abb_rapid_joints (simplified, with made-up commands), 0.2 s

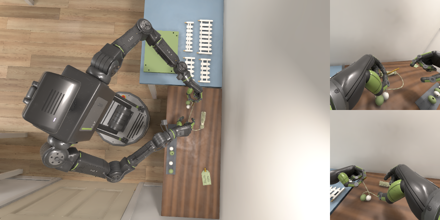R joints 47 5 -66 84 27 -37 65, 501 207 140, -3 70 -72, 92 29 25, 27, tips 15 18 124, 15 75 125, 6 44 74, -10 40 66, -21 39 60. L joints 1 65 -25 95 -14 12 132, 495 317 102, 36 -78 -52, -93 -29 -21, 0, tips 18 -38 106, 19 -50 108, 7 -44 63, -10 -42 56, -22 -42 51. Torso joints 461. Base. Camera 415 82 1263, -5 10 -99, 89 46 0
T_ROB_R: MoveAbsJ [46.9,5.0,-65.6,83.9,27.2,-36.7,64.8], v10, fine, tool0;
T_ROB_R: g_MoveTo 26.7;
T_ROB_R: Set_thumb [14.6,17.8,124.3];
T_ROB_R: Set_index [14.8,75.2,124.9];
T_ROB_R: Set_middle [6.4,43.9,74.2];
T_ROB_R: Set_ring [-10.1,39.8,66.2];
T_ROB_R: Set_little [-21.1,38.9,59.7];
T_ROB_L: MoveAbsJ [0.8,65.1,-25.3,94.9,-14.5,11.9,131.8], v10, fine, tool0;
T_ROB_L: g_MoveTo 0.0;
T_ROB_L: Set_thumb [18.0,-38.0,105.8];
T_ROB_L: Set_index [19.3,-50.4,107.6];
T_ROB_L: Set_middle [6.6,-44.5,62.9];
T_ROB_L: Set_ring [-10.3,-42.0,56.1];
T_ROB_L: Set_little [-21.9,-41.9,51.1];
Set_torso [461.0];
Set_base [0.0,0.0,0.0];

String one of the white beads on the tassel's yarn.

T_ROB_R: MoveAbsJ [49.2,6.0,-67.3,87.2,25.5,-46.1,64.3], v100, fine, tool0;
T_ROB_R: g_MoveTo 26.9;
T_ROB_R: Set_thumb [14.8,17.9,124.4];
T_ROB_R: Set_index [14.7,74.9,124.9];
T_ROB_R: Set_middle [6.4,44.0,74.3];
T_ROB_R: Set_ring [-10.2,39.9,65.7];
T_ROB_R: Set_little [-20.8,38.8,59.6];
T_ROB_L: MoveAbsJ [-1.6,68.2,-21.8,91.3,-13.1,18.4,130.0], v200, fine, tool0;
T_ROB_L: Set_thumb [19.7,-47.1,100.7];
T_ROB_L: Set_index [21.3,-42.8,103.3];
T_ROB_L: Set_middle [6.6,-44.6,62.9];
T_ROB_L: Set_ring [-10.1,-41.9,56.2];
T_ROB_L: Set_little [-21.3,-41.0,51.7];
